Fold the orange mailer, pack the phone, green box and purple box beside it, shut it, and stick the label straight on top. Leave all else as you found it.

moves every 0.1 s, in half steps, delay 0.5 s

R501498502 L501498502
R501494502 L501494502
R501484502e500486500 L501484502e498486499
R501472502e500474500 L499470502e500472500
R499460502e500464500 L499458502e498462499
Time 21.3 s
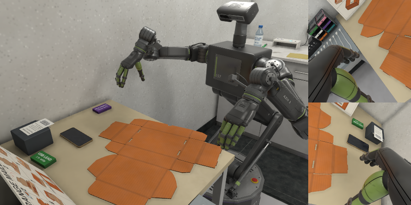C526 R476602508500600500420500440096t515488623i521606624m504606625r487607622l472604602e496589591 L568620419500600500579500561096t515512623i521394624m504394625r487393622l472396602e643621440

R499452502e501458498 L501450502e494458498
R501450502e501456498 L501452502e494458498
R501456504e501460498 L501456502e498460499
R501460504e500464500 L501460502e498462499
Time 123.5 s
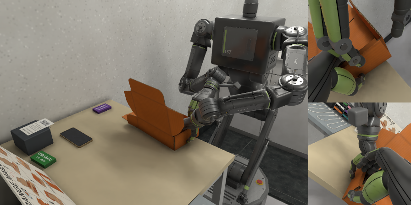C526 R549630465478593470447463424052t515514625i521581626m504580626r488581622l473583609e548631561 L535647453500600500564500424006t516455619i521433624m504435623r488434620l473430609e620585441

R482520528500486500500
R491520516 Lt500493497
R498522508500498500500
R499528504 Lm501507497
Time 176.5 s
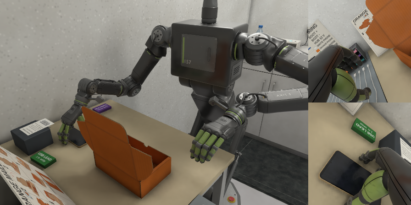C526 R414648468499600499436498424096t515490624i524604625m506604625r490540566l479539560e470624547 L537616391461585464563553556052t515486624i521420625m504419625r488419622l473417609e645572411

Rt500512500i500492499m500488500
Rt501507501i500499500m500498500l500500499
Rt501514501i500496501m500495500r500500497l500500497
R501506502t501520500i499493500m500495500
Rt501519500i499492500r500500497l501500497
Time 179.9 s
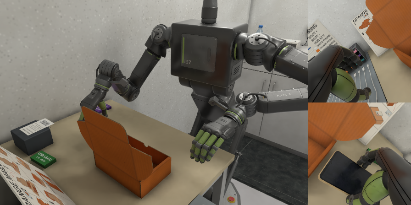C526 R450624447499600499435499424069t515504625i523588626m507588625r490542556l478542551e471624525 L537616390461585464563553556052t515486624i521420625m504419625r488419622l473417609e645572411

R576500430e491456437
R572498435e496454439
R544498462e498472462
Re499492489
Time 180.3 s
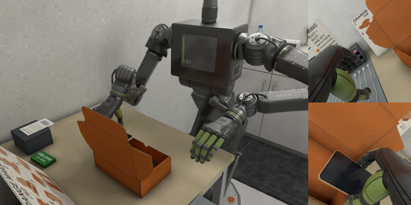C526 R465624433499600500435499424069t515504625i523588626m507588625r490542556l478542551e472619512 L537616390461585464563553556052t515486624i521420625m504419625r488419622l473417609e645572411

R499498504
hold
R499502504
R499528504e487498511
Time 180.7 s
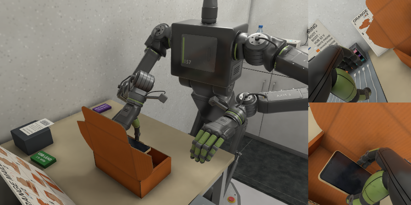C526 R480625417499600500435499424069t515504625i523588626m507588625r490542556l478542551e471611500 L537616390461585465563553556052t515486624i521420625m504419625r488419622l473417609e645572411

R499556504e484504520
R499566504e498514522
R499562504e507518521
R501552504
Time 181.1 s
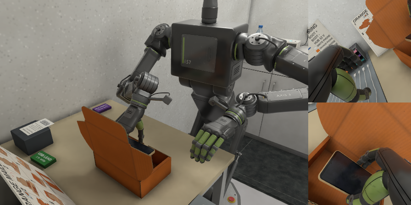C526 R481625417499600499435499424069t515504625i523588626m507588625r490542556l478542551e471611500 L536616391461585465563553556052t515486624i521420625m504419625r488419622l473417609e645573411

R501546504
R499534502
R499524502
R499510502
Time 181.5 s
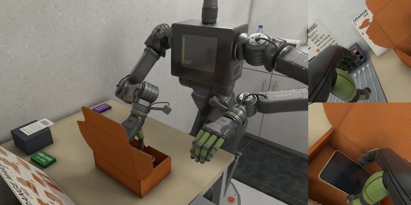C526 R481638417499600500435499424069t515504625i523588626m507588625r490542556l478542551e470614505 L537616390461585464563553556052t515486624i521420625m504419625r488419622l473417609e645572411

hold
R499508504
hold
R499498502
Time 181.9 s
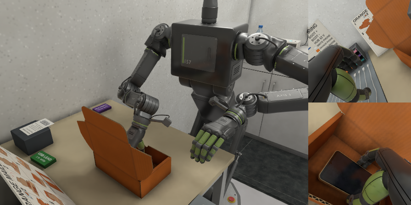C526 R481647417499600499435499424069t514504625i523588626m507588625r490542556l478542551e471616508 L537616390461585465563553556052t515486624i521420625m504419625r488419622l473417609e645572411

hold
hold
hold
hold
R499496502
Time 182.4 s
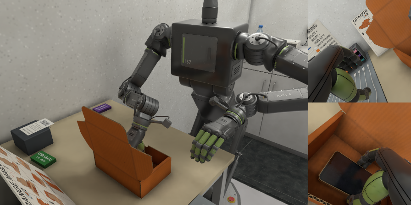C526 R481647417499600500435499424069t514504625i523588626m507588625r490542556l478542551e471616507 L537616390461585465563553556052t515486624i521420625m504419625r488419622l473417609e645572411

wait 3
R499498502t501513500i500493500m499495500r500501499
Rt500504500i500498500m500498500r500501500
Rt500499500i500501500m500501500r500499500
Rt500497500i500503500m500503500r500499500
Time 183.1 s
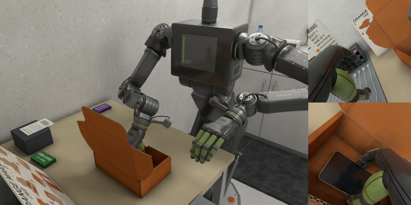C526 R481647417499600499435499424070t514503624i523588626m506588625r490543556l478542551e471616507 L537616390461585465563553556052t515486624i521420625m504419625r488419622l473417609e645572411

Rt500495500i500505500m500505500
Rt500492500i500509500m500512500r500500503l501498502
Rt501495500m500512500r500499504l501498503
Rm500510499r500499508l500498506
Rm500502500l500499505
Rm500497500
R501494504r500500502l500500502
R501480504l500500502
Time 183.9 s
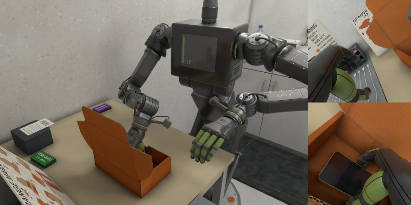C526 R481647417499600499435499424086t514495624i524596626m506597626r490541558l479541552e471616507 L537616390461585465563553556052t515486624i521420625m504419625r488419622l473417609e645572411

R499464504500502500500r500500501
R499442504
R501426502
R501416502e485466471
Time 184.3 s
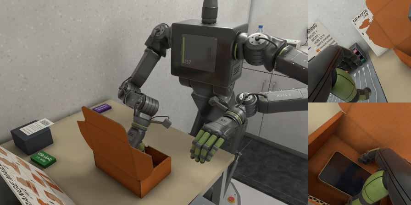C526 R481647417499600499435499424089t515495624i524598626m506600625r490540565l479539558e471616507 L537616390461585465563553556052t515486624i521420625m504419625r488419622l473417609e645572411

R499418502e471452469
R499446502e474462480
hold
R499496504
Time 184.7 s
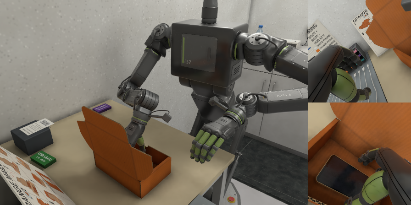C526 R481635417499600499435499424089t515495624i524598626m506599625r490540566l478539560e470613504 L537616390461585465563553556052t515486624i521420625m504419625r488419622l473417609e645572411

hold
hold
hold
R463498535500498500500t500505500i500496500m500495500
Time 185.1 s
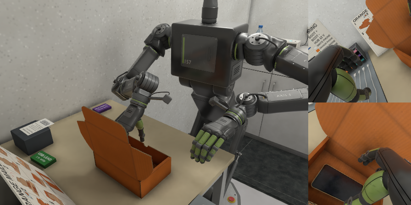C526 R481624417499600499435499424089t515495624i524598626m506599625r490540566l478539560e466606500 L537616390461585465563553556052t515486624i521420625m504419625r488419622l473417609e645572411

R426498571500496500500
R412498585500494500500i500496500m500495500
R414498584500494500500t500503500i500497500m500496500
R417498583500496500500t500509501i500497500m500495500l501500499e451488601
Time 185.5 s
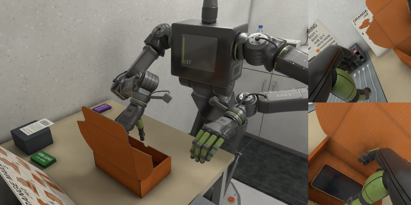C526 R481624417499600500435499424089t515495624i524598626m506599625r490540566l478539560e466606500 L537616390461585465563553556052t515486624i521420625m504419625r488419622l473417609e645572411

R418496577500496500500t500502500m500498500l501500500
R414496561500496500500t500512500i500495500m500494500r500500499l500500499
R409498543500496500500t499497499i500500499m500501500r500500501l500500501
R404498515500494500500i500501500
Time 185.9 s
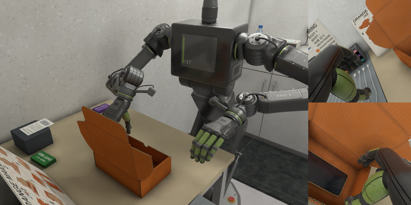C526 R461624436499600499438499422077t515501625i523593626m506592625r490540566l478539560e455607520 L536616391461585465563553556052t515486624i521420625m504419625r488419622l473417609e645572411

R399498489r500500501
R397498467500496500500t500497500
R398498455500496500500
R397498451499496502500l500500499
